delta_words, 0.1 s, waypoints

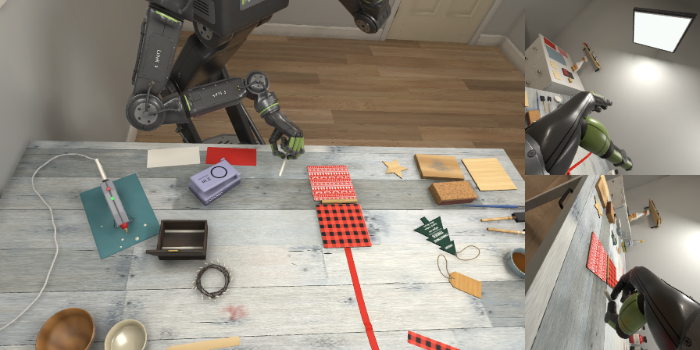R 124 706 598, -4 78 -63, 94 -19 -29, 0, tips 17 36 106, 19 53 108, 6 44 66, -10 42 59, -22 41 54. L 308 227 712, -32 -4 -95, -95 1 32, 96, tips 15 12 123, 21 -106 124, 4 -106 125, -13 -107 122, -28 -104 102. Camera 1524, 6 79 61, 100 -8 0

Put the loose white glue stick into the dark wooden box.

R left 43 up 13 near 35 tipaway 1 cw 15 tipright 8 open 1t501502499i501498498m500500500r500500500l501500500 L right 1
